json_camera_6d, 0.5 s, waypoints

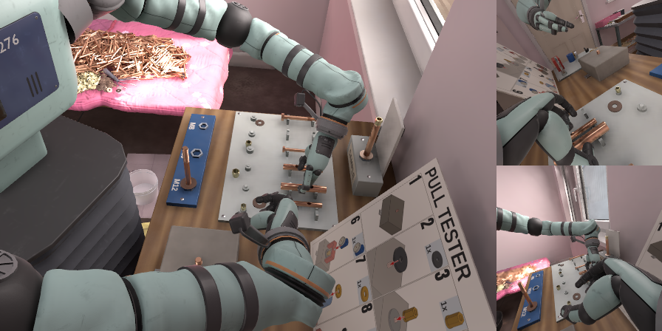R 5 67 617, -61 -4 79, 70 -49 52, 21, tips 13 16 104, 13 62 106, 5 37 62. L 107 31 834, -37 62 69, 10 -71 69, 30, tips 12 -10 91, 13 -69 92, 5 -36 62. Base. Camera 668, 4 -69 -72
{"right": {"position": [0.005, 0.067, 0.617], "rotation": [-0.370, -0.868, -0.331, 0.700, -0.495, 0.515], "gripper": 0.021, "thumb": [0.013, 0.016, 0.104], "index": [0.013, 0.062, 0.106], "middle": [0.005, 0.037, 0.062]}, "left": {"position": [0.107, 0.031, 0.834], "rotation": [-0.923, -0.326, -0.206, 0.097, -0.714, 0.693], "gripper": 0.030, "thumb": [0.012, -0.010, 0.091], "index": [0.013, -0.069, 0.092], "middle": [0.005, -0.036, 0.062]}, "base": [0.000, 0.000, 0.000]}

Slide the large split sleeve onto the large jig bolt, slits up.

{"right": {"position": [0.005, 0.067, 0.617], "rotation": [-0.370, -0.868, -0.332, 0.700, -0.495, 0.515], "gripper": 0.021, "thumb": [0.013, 0.017, 0.104], "index": [0.013, 0.062, 0.105], "middle": [0.005, 0.037, 0.063]}, "left": {"position": [0.120, 0.032, 0.835], "rotation": [-0.932, -0.299, -0.203, 0.079, -0.717, 0.693], "gripper": 0.029, "thumb": [0.013, -0.012, 0.091], "index": [0.013, -0.067, 0.092], "middle": [0.005, -0.036, 0.062]}, "base": [0.000, 0.000, 0.000]}
